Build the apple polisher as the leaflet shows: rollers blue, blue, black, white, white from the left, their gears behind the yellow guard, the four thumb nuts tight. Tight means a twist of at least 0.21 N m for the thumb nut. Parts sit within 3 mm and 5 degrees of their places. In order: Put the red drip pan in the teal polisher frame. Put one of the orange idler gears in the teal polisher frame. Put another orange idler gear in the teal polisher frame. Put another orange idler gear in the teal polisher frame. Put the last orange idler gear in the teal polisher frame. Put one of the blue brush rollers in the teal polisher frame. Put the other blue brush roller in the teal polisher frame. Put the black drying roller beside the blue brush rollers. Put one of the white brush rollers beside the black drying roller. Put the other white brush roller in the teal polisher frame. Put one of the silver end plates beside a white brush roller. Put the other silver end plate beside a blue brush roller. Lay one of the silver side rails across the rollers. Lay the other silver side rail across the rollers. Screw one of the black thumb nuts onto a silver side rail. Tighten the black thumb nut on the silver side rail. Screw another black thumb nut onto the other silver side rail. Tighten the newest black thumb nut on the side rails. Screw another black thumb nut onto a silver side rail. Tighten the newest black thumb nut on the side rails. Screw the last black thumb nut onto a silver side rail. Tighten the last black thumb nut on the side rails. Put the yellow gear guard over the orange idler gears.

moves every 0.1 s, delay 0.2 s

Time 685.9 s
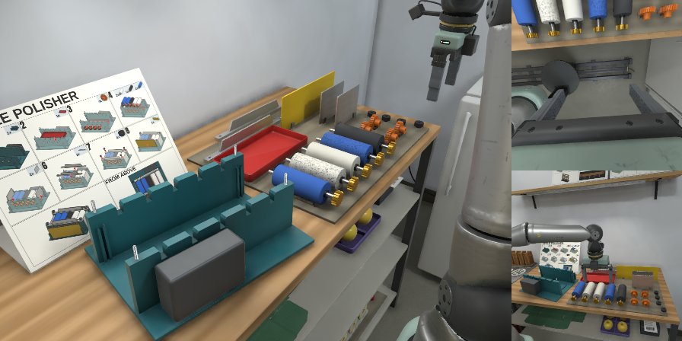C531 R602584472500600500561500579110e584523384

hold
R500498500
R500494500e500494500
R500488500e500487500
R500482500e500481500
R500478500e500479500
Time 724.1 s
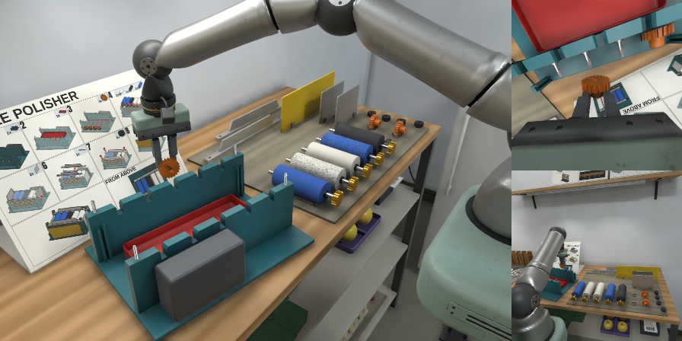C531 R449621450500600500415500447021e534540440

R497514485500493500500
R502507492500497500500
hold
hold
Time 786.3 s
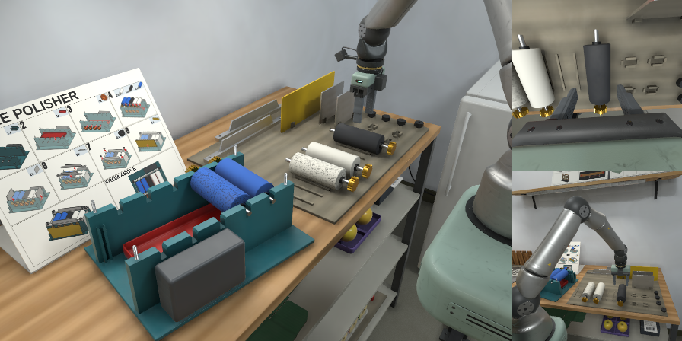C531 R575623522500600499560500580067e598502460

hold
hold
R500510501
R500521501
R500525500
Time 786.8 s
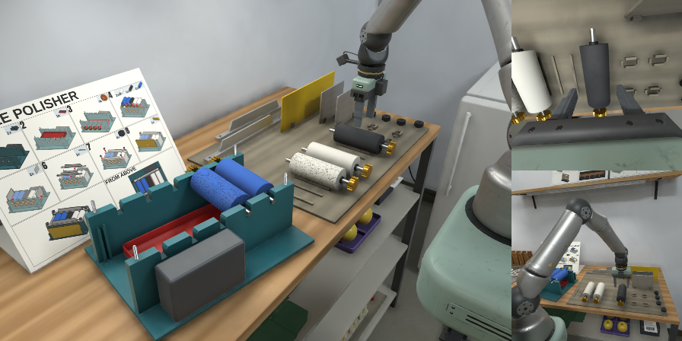C531 R576624522500600500561500579067e598503461

R500524500
R500522500
R500519500
R500511500
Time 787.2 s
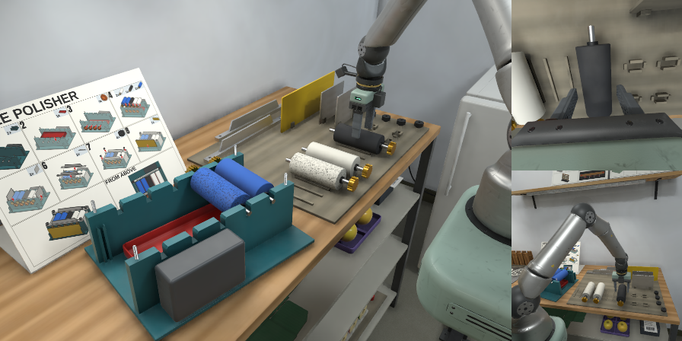C531 R576635522500600500561501579067e597509467

R500503500
hold
R500500500500500500460
R500500500500500500460
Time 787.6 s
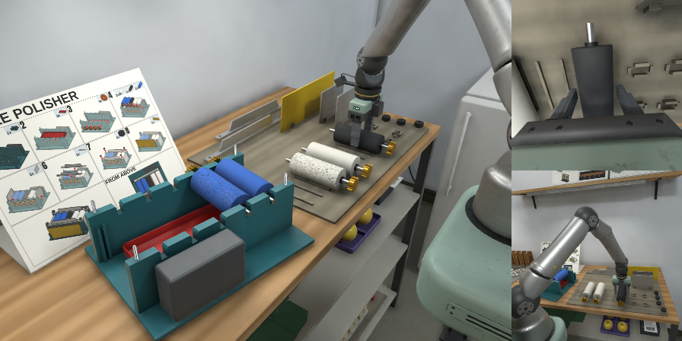C531 R576639522500600500561500579067e596511468

R500500500500500500460
R500500500501500499490
R500500500501500499490
R500500500500500500490
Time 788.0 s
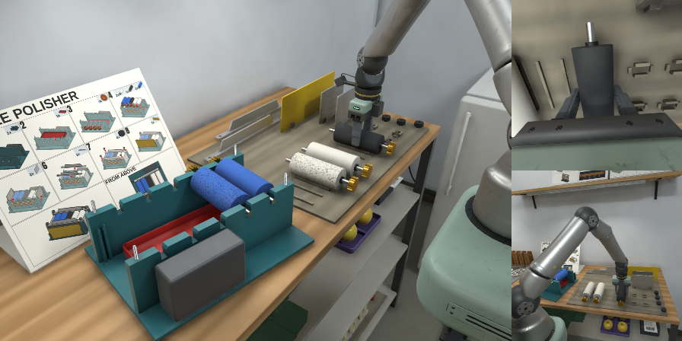C531 R576639522500600500561500579056e596510468

hold
hold
hold
hold
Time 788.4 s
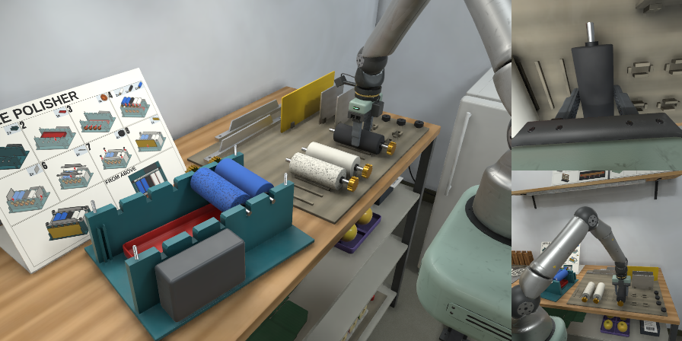C531 R576639522500600500561500579056e596510468

R499486499500499500500
R497472496499496499500
R488463488498491498500
R478463479496487496500
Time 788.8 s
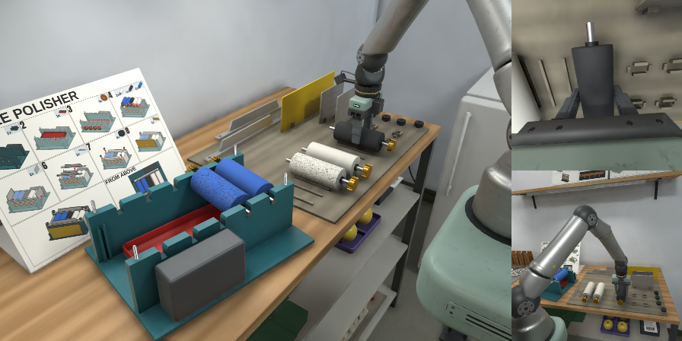C531 R575633521501600500559500581056e596507465

R473468473496484495500
R472475471496482496500
R473481471495481496500
R474484473495482495500
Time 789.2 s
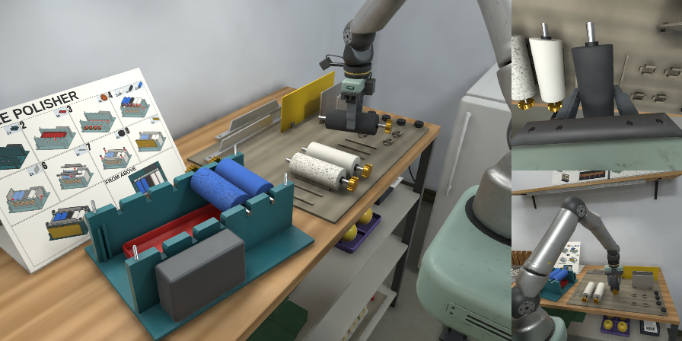C531 R564619510507600495539502592056e592499455

R475487475496482495500
R476489476496482496500
R478490477495482496500
R478490478495482496500
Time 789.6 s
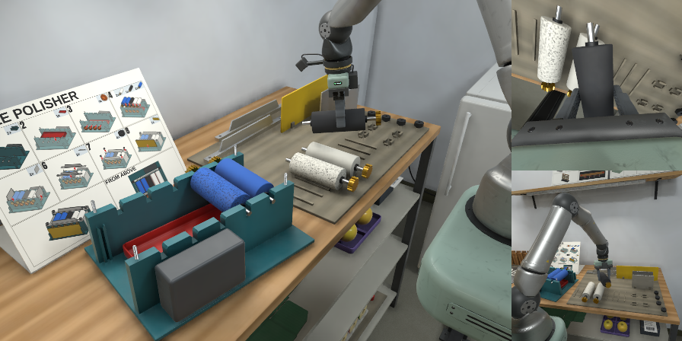C531 R554614499516598492512506599055e587497450

R479491479496482495500
R479492478496482495500
R480493479496482495500
R480493480495482496500
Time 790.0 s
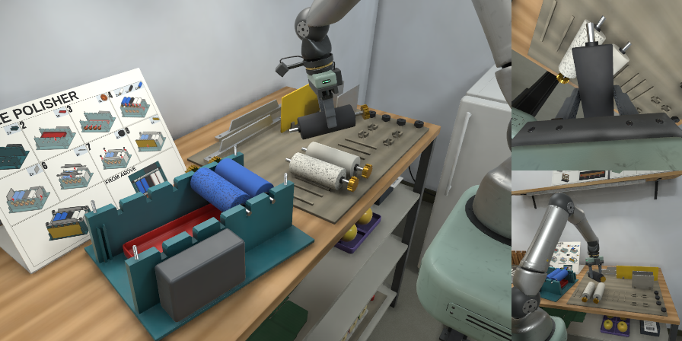C531 R544610489526596491485513598055e582496447

R480493481495482496500
R481494481496482496500
R481494481496482495500
R481494480496483495500
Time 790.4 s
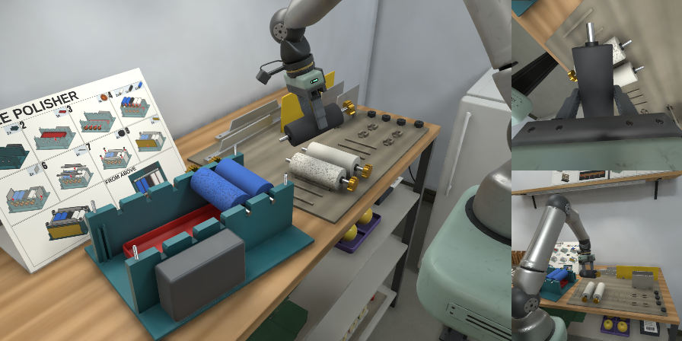C531 R536607480535594493459521589055e576497445

R481494481495483495500
R481494481495482496500
R480495482496482496500e488506499
R481495481496482495500
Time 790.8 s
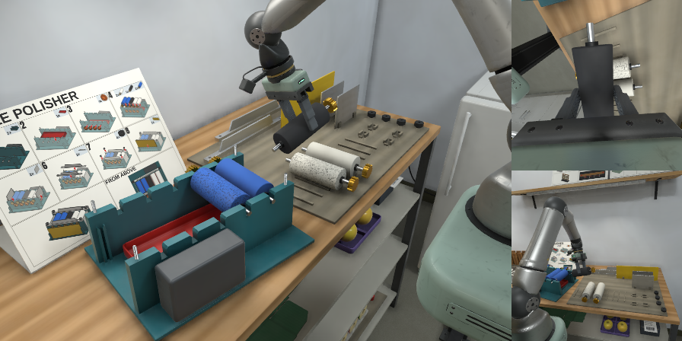C531 R527605472542591498439531573055e570499443

R481495482496482495500
R480495481496482496500
R480495481495482496500
R480495482495482495500
